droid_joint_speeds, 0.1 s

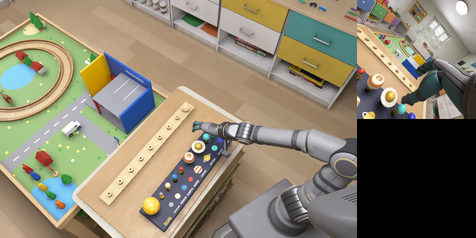R joints 110 20 123 135 -39 4 21, 457 113 961, 27 12 -96, 87 39 29, 66, tips 12 0 105, 17 79 106, 3 79 105. Torso joints 474. Base. Camera 17 453 1970, 47 -25 -85, -53 -85 -4

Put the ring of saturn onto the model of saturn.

done
